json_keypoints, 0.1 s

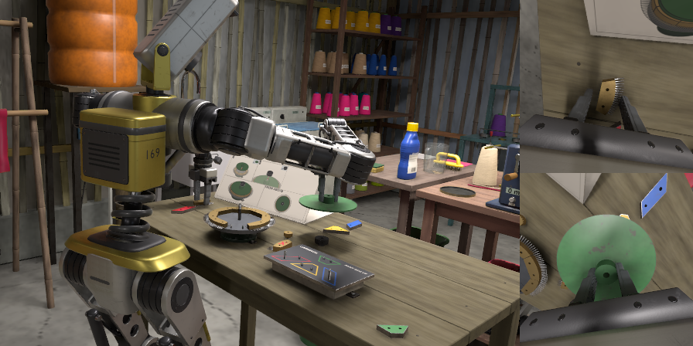R 481 -299 132, 0 0 -100, 65 -76 0, 34. L 540 200 19, 0 0 -100, -33 -94 0, 49. Base. Camera -916 -807 534, 86 46 -22, 48 -87 6
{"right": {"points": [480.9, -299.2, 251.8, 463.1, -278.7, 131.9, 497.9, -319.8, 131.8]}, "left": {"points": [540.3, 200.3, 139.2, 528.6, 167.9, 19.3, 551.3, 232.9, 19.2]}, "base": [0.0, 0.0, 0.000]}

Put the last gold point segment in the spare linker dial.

{"right": {"points": [480.7, -299.3, 252.6, 466.2, -282.5, 132.6, 494.5, -316.0, 132.5]}, "left": {"points": [540.3, 200.5, 136.9, 528.8, 168.0, 16.9, 551.5, 233.0, 16.9]}, "base": [-0.1, 0.0, 0.000]}
